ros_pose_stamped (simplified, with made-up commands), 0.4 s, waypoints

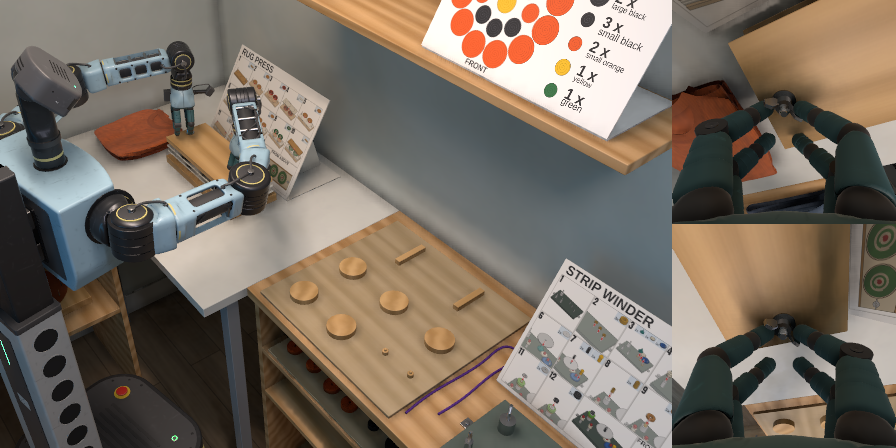R 537 -68 108, -4 -7 -100, 92 -40 -1, 17, tips 19 -16 131, 19 17 131, -19 17 131, -19 -17 131. L 583 258 107, -7 4 -100, -53 -85 0, 17, tips 19 16 131, 19 -17 131, -19 -16 131, -19 16 131. Base. Camera -541 -1298 1257, 59 51 -63, 66 -75 1
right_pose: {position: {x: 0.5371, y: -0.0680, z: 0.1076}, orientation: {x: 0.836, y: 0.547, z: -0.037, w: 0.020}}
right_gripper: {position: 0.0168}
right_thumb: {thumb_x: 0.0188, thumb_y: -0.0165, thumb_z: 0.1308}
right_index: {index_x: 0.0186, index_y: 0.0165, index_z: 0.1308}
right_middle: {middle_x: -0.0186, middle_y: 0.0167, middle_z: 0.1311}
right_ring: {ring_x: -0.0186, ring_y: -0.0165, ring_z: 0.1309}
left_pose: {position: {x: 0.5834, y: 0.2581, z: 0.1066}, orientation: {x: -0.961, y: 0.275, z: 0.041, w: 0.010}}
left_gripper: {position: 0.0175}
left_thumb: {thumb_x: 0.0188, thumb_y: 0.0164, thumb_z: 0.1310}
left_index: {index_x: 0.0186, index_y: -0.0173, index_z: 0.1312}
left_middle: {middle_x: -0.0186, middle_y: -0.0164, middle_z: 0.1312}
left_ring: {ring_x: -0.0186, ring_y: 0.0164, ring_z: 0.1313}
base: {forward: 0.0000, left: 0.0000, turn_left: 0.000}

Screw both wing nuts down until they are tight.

right_pose: {position: {x: 0.5367, y: -0.0676, z: 0.1079}, orientation: {x: 0.836, y: 0.547, z: -0.037, w: 0.021}}
right_thumb: {thumb_x: 0.0189, thumb_y: -0.0164, thumb_z: 0.1307}
right_index: {index_x: 0.0186, index_y: 0.0166, index_z: 0.1307}
right_middle: {middle_x: -0.0186, middle_y: 0.0166, middle_z: 0.1315}
right_ring: {ring_x: -0.0186, ring_y: -0.0167, ring_z: 0.1310}
left_pose: {position: {x: 0.5855, y: 0.2635, z: 0.1071}, orientation: {x: -0.911, y: 0.411, z: 0.038, w: 0.017}}
left_gripper: {position: 0.0051}
left_thumb: {thumb_x: 0.0179, thumb_y: 0.0137, thumb_z: 0.1307}
left_index: {index_x: 0.0186, index_y: -0.0133, index_z: 0.1302}
left_middle: {middle_x: -0.0186, middle_y: -0.0166, middle_z: 0.1313}
left_ring: {ring_x: -0.0186, ring_y: 0.0166, ring_z: 0.1314}
